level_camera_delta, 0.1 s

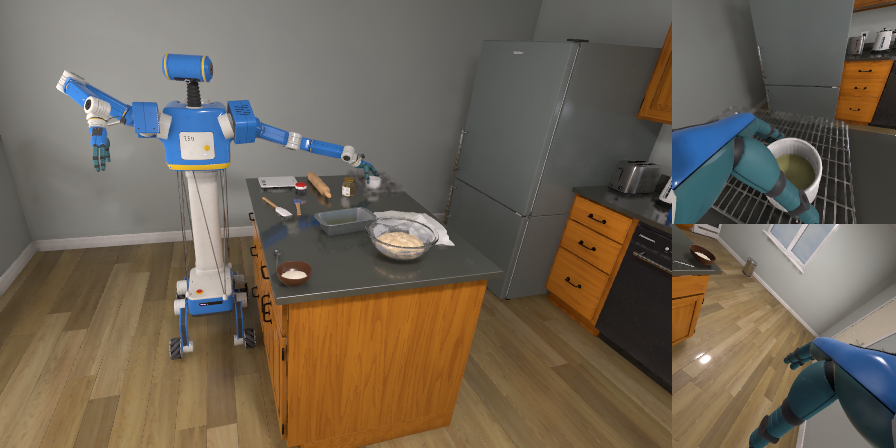R -877 481 1492, 0 100 0, 27 0 -96, 96, tips 15 -12 123, 21 106 124, 4 106 125. L 262 722 2221, 48 82 -31, -54 0 -84, 96, tips 15 13 122, 22 -105 124, 4 -106 125. Base. Camera 780, 2 42 91, 100 -6 0

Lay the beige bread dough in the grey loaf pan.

R500500500 L485479511t500500500i500500500m500500500 B500500500
